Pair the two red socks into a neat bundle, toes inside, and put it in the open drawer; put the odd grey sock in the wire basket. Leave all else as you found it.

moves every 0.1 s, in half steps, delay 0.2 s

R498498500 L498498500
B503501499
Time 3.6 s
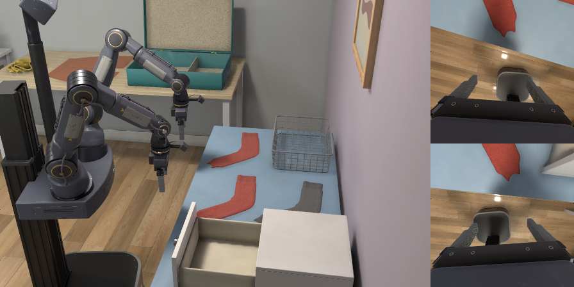C528 R448747631500600500502500400110e394640601 L460742723500600500502500400110e396642742

B511504496
B523509491
B534513486
L502502502 B544517482
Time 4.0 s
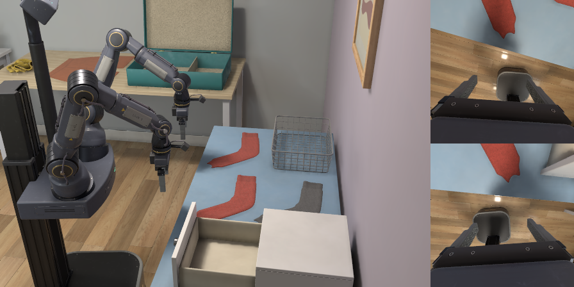C528 R451747631500600500501500400110e398640602 L464741723500600500501500400110e401642743

B551520480
B559522477
B562523475
B564524474
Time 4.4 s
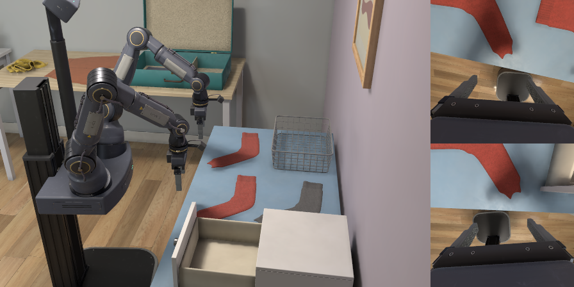C528 R470747633500600500495500400110e414640607 L488742724500600500495500400110e426642747

B564524474
B562523475
B555520478
B549518480
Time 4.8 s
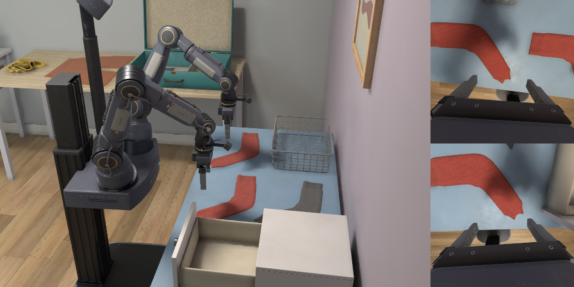C528 R493747634500600500488500401110e435640612 L519742723499600500488500401110e458642751

B541516483
B530512488
B518507493
hold
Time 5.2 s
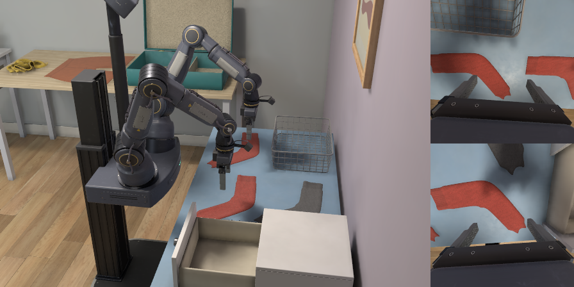C528 R509747634500600500483500402110e450639614 L538742722499600500483500402110e479642752

hold
hold
hold
hold
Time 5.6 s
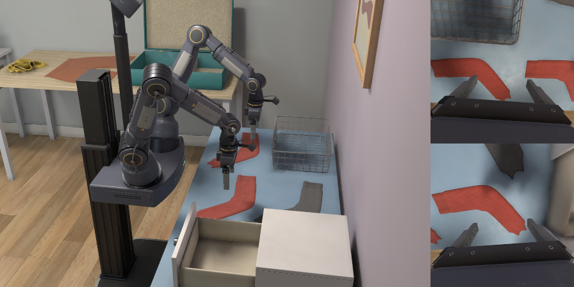C528 R509747634500600500482500402110e451639615 L539741721500600500482500402110e480641752

hold
hold
R498500506500502500486 L498500504500500500486
R493506530500508500500 L499508526
R486512560500516500468 L499516554500498500468
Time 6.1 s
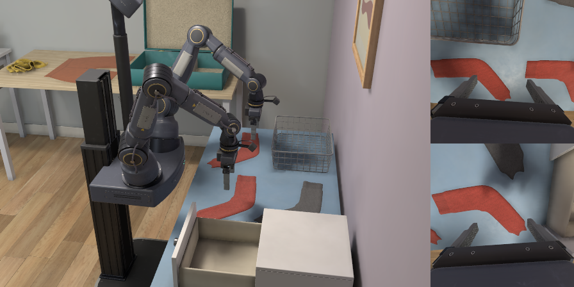C528 R510747634500600500482500402110e451640615 L540742721500600500482500402110e481642752

R482518588500524500500 L498524576500496500500
R479522599500528500473 L500526586500496500463
R481522602500528500500 L500528586500496500500
R479522603500530500478 L500528588500496498473
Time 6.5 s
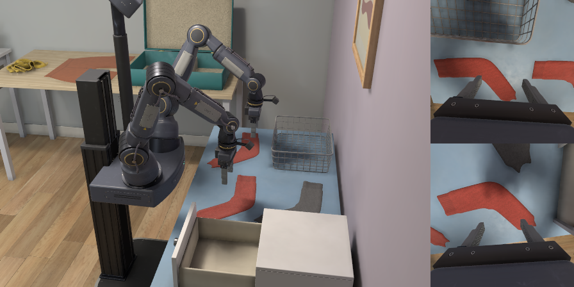C528 R507751649500600500467500406064e456639622 L540746735499600500484500401069e480642757

R479522601500530498500 L500528588500496498500
R479522601502528498489 L500528590500496500488
R481522602502528500500 L500528588500496500500
R481522602502530500500 L500528586502496500500
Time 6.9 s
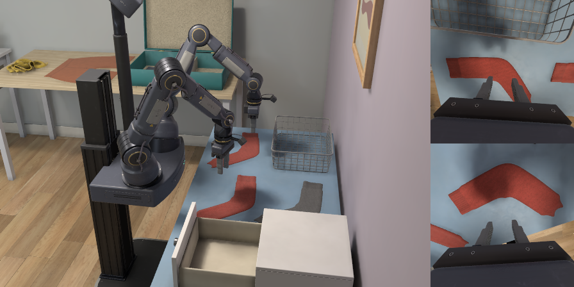C528 R503755668500600499450499413036e462640636 L540752751500600500487500401035e480644763

R479524601500530500500 L500528588502496500500
R479522601500528500500 L500526586500496500500
R479522603500528500500 L498528588500496498500
R479522601502530498500 L500528588500496498500
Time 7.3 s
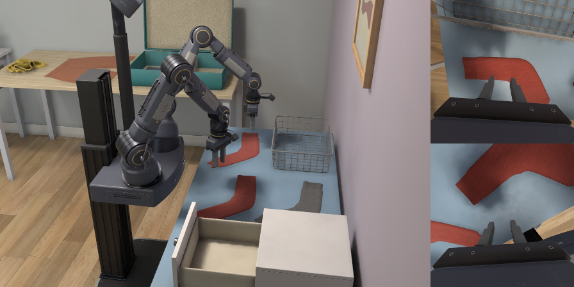C528 R499760689500600499434499425035e465643653 L540758769499600500489500401035e482647769

R479522597502528498500 L500526584
R479522595502528500500 L500526582502496500500
R484518582500524500500 L498522568
R488512560502518500500e501522544 L499516552
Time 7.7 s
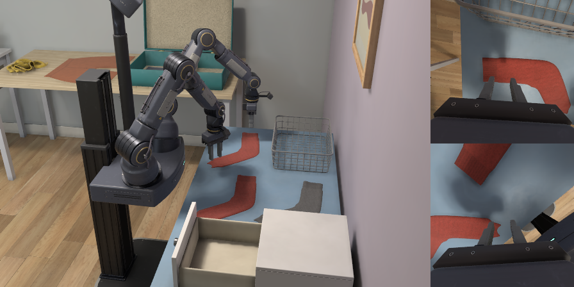C528 R495765711500600500420500440035e464648671 L540764788500600499492499400035e485652775

R491506534e503514520 L499506528500498500500
L498500508
R498498498500500500500
hold
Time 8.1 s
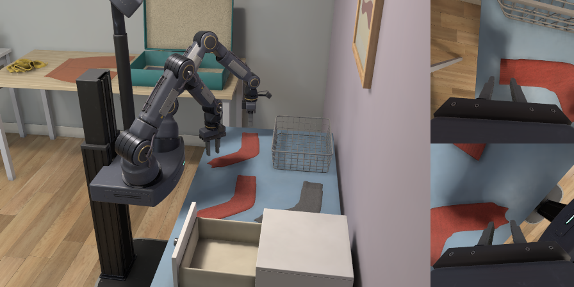C528 R493767722500600500414500449035e464651677 L540767797500600500494500400035e486655778

hold
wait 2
L498496496
R496498498
hold
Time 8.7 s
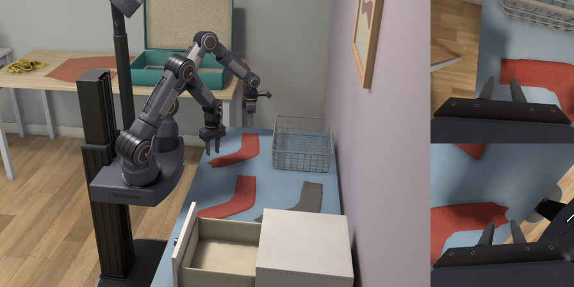C528 R493767721500600500414500449035e464651677 L540767797500600500494500400035e486655778

R498498498
hold
hold
R496528498 L496526498
R496554496 L498554496500502498500
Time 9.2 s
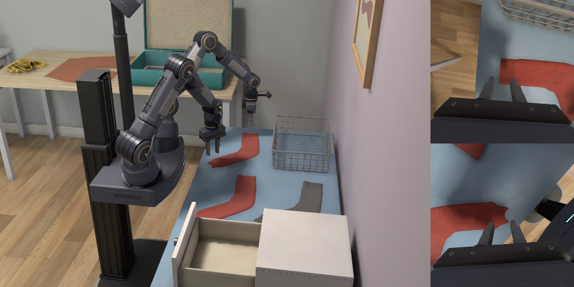C528 R493767721500600500414500449035e464651677 L540767797500600500494500400035e486655778

R496560496 L498560498
R498548498 L498546498
R498540498 L498536498
R500534498500500498474 L498532496500500500475
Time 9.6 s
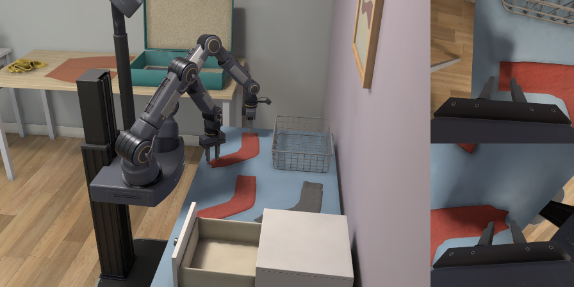C528 R493778721499600500414499449035e467656682 L540778796500600500493500400035e490660780

R502520502 L498520494
R506508504500500500465 L496506490500500500466
R510508506 L496506486
R512508506 L496506486
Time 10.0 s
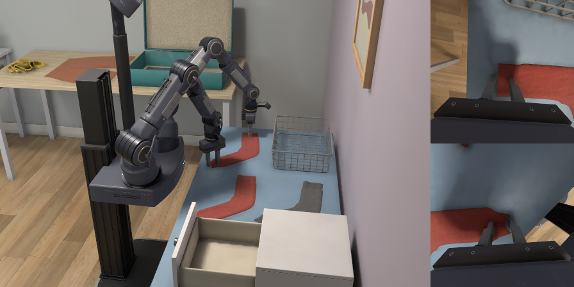C528 R494781721501600500414501449035e468659684 L540782795501600499493499400015e493662780

R504508500 L496506490
hold
hold
hold
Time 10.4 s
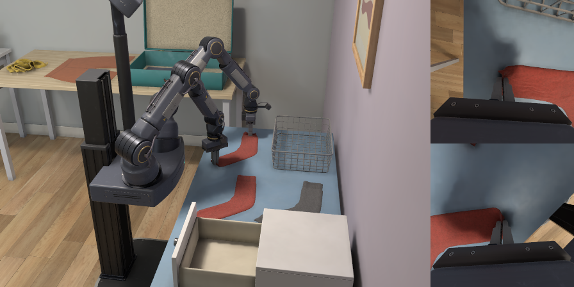C528 R496781723501600500414501449002e469660684 L540782794501600500493500400003e493662779

R496478486 L496476482
R499444474 L499442470
R503412468 L501410462
R503402466 L499400460
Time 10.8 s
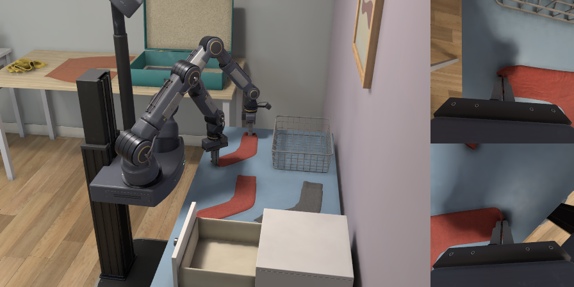C528 R496777720500600500414500449002e468656680 L541777791500600500493500400003e490658777

R505400462e476448431 L501398456
R505400456 L503400450
R508408442 L506408436
R508424430 L508422424
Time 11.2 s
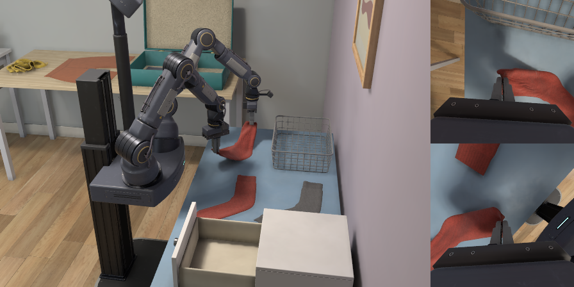C528 R498754711500600500414500449002e462645666 L541754780500600500493500400003e481648771

R512442414 L510440410
R513458406500502500500 L511458400
R513478400 L513478394500502500500
R513490394500502500500 L513490390
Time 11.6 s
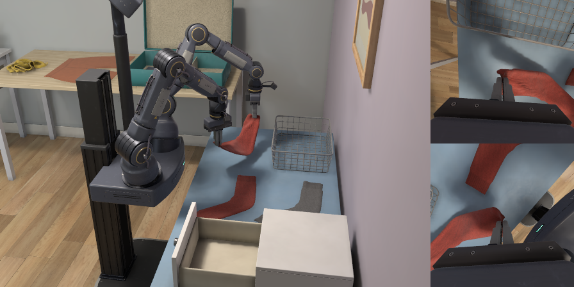C528 R500743696500600500414500450002e456638651 L544743765500600500493500400003e477643765

R511500392 L515498390500502500500
R511500394498502500500 L515500392500502500500
R511502394 L515502390
R513502394 L513502390
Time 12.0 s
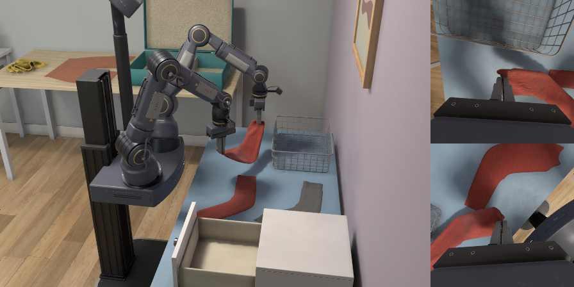C528 R503742675500600500413500451002e453636638 L547742742500600500492500400003e482643758

R513502392500502500500 L513502390500502500500
R513502392 L515500388
R511502394 L515500390
R513502394498502500500 L513500390498502500500
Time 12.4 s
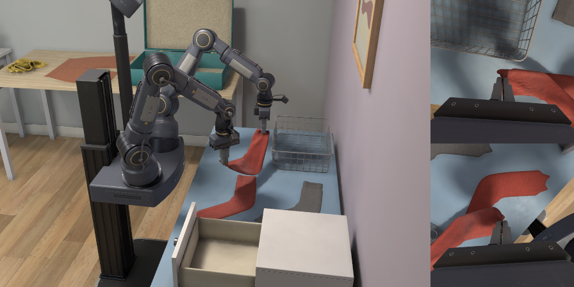C528 R506743653500600501412500452002e450636628 L551743720500600501491500400003e488646748

R513500392 L513502390
R513500394 L515502390500502498500
R513502394500502500500 L515502392500502498500
R513502396 L513500394
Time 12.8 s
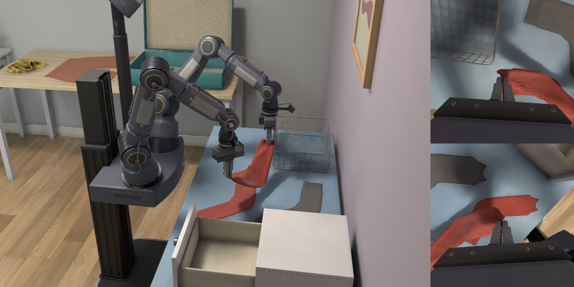C528 R510744628500600500412500453002e448637621 L555743694500600500490500401003e495651735

R513502396 L515500394
R511500404498502500500 L513500402500502500500
R508500424 L510502422
R505500450 L505500448
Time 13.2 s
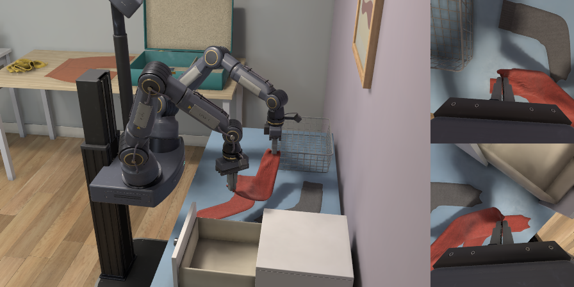C528 R513744609500600500411500454002e450639615 L558744675500600500489500401003e500658721

R501500474 L503500474
R500498492
hold
hold
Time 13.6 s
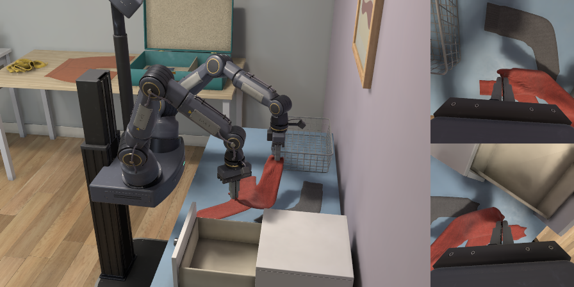C528 R513744602500600500411500454002e451640613 L559744668500600500488500401003e501662715

L498498502
hold
R498498504 L498498504
R498498506
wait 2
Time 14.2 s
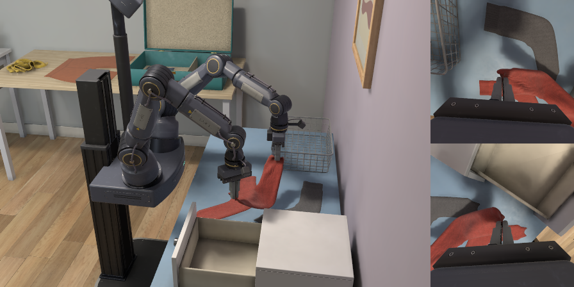C528 R513744602500600500411500454002e451640613 L559744668500600500488500401003e501662716

hold
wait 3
R488528510 L488526512
R475554519 L475554519
R459566529 L461566529
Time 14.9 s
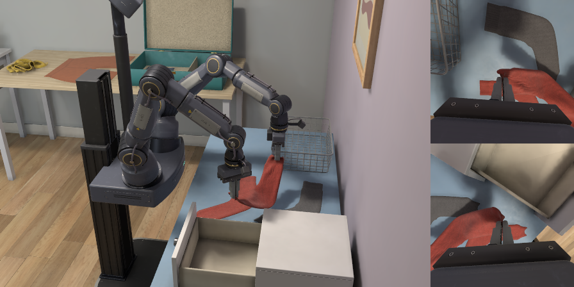C528 R514744603500600500411500454002e451640614 L559744668500600500488500401003e501661716

R451558535 L451558535
R443554540 L443556542
R443548540 L445550543e495484528
R445548539 L447548541
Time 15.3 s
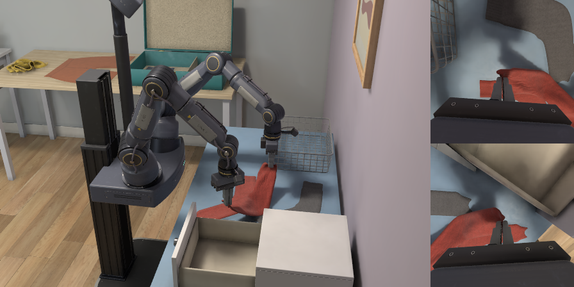C528 R505758609500600500411500454002e453640614 L550758674500600500488500401003e499658720

R445548539 L447548541
R447546537 L449546539
R447544535 L451546539
R453540529 L457540535
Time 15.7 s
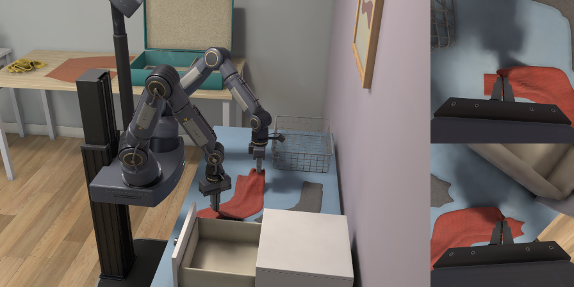C528 R492769617500600500411500454002e457641617 L538769683500600500488500401003e498656724

R463532521 L467532529
R467530519 L471528525
R472526515500500498514 L475526521500500500517
R478514507502500496500 L485516520
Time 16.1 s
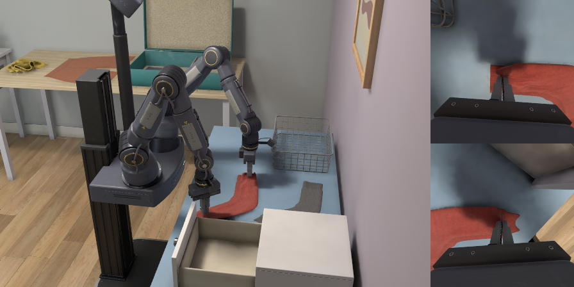C528 R485776622500600500411500454002e463643621 L531776689500600500488500401003e498656724

R484502500502500496530 L497504520500500500530
R488496494502500494500 L504492518
R490494494502500494525 L504482516
R490494494504500494500 L502452514
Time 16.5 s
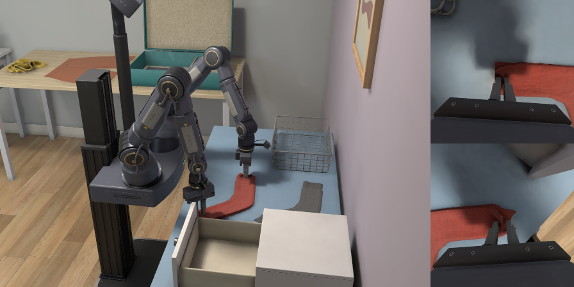C528 R481779623502600501411502454031e463644620 L529779693500600500488500401020e499655726

R490496496504500494500 L502424516
R492498496 L503410532
R498500500 L509412554
R500514502 L514434580
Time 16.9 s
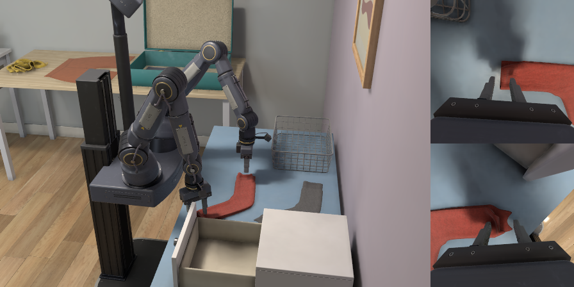C528 R479778621506600503411507454049e460643616 L530768696500600500488500401033e492648734

R500526502500500500476 L515458598
R504522502 L517472606
R508510504500500500460 L517474610
R496502500 L491506466
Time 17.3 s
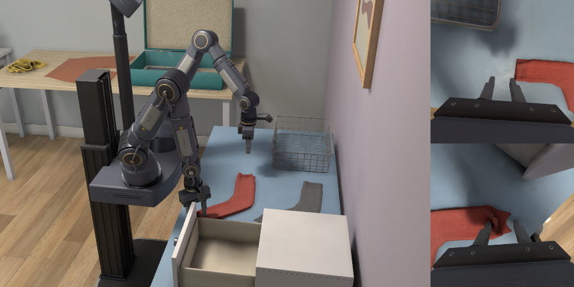C528 R479781621506600503411507454049e464645616 L533755713500600500488500401033e485643748

R498500500500500500503 L484518418
hold
L500498502
hold
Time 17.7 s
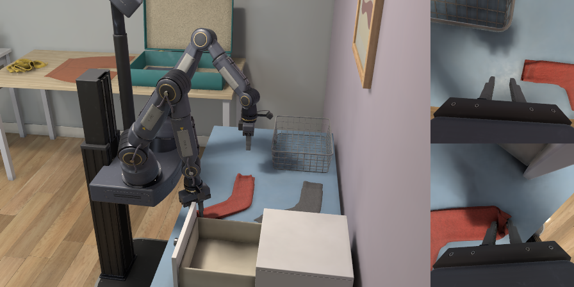C528 R480781621506600504411507454011e464645616 L533756711500600500488500401033e486644745

hold
hold
hold
hold
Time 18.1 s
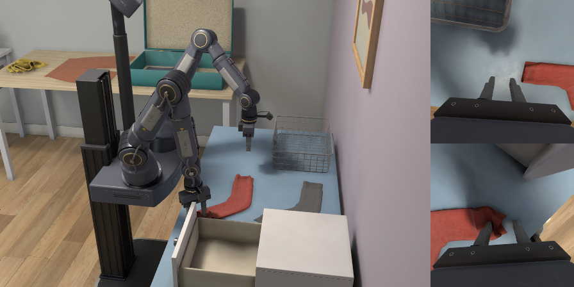C528 R479781621506600504411507454048e464645616 L533756712500600500488500401033e486644745

hold
R500506502500500500491
R504510502498500500469
R508512504
R512510508500500498460
R508510506502502502472
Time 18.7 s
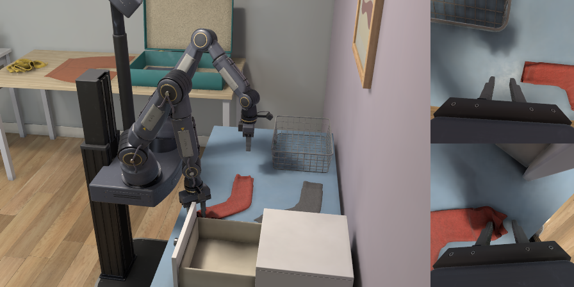C528 R480781622507600503412507454028e465646618 L532756712500600500488500401033e486644745

R504512504
R504512504
R508512506
R508512504
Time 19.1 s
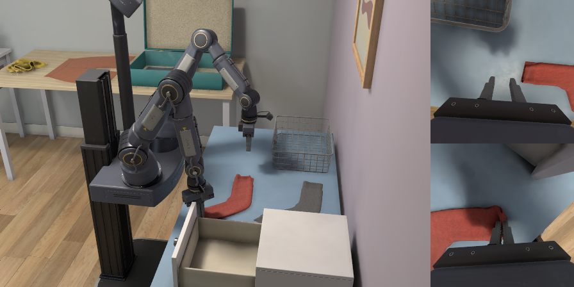C528 R482781623506600503411507455003e465646618 L532756712500600500488500401033e486644745

hold
R502512502
hold
hold
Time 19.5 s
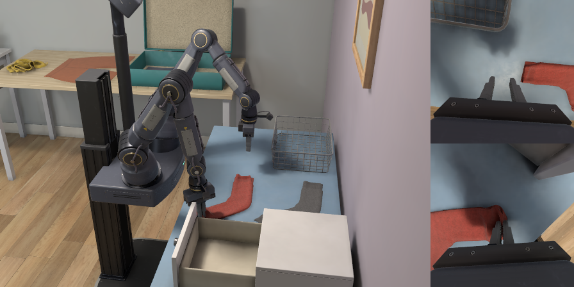C528 R483781623506600503411507455003e466646618 L533756712500600500488500401033e486644745

hold
hold
hold
hold
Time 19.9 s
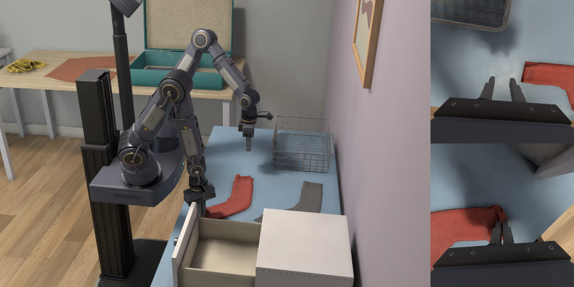C528 R484781623506600503411507455003e466646618 L533756712500600500488500401033e486644745

hold
hold
hold
hold
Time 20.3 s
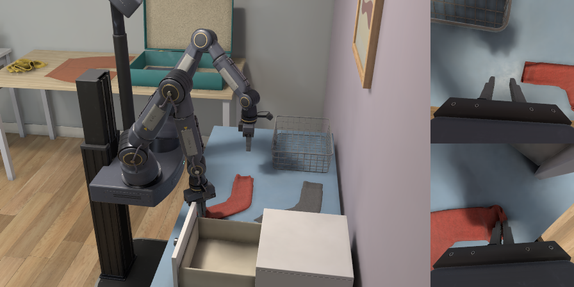C528 R484781623506600503411507455003e466646618 L533756712500600500488500401033e486644745

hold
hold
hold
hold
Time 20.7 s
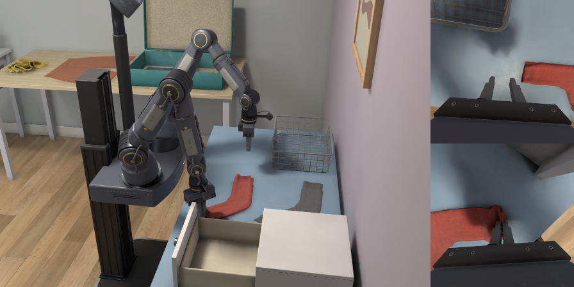C528 R484781623506600503411507455003e466646618 L533756712500600500488500401033e486644745

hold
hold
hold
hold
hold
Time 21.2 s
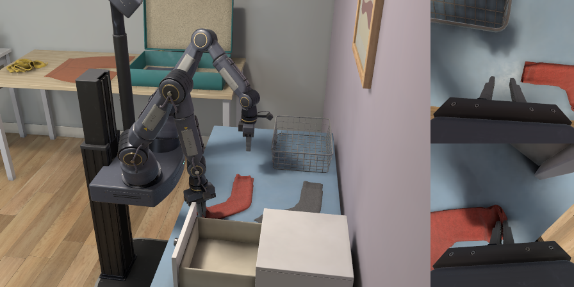C528 R484781623506600503411507455003e466646618 L533756712500600500488500401033e486644745

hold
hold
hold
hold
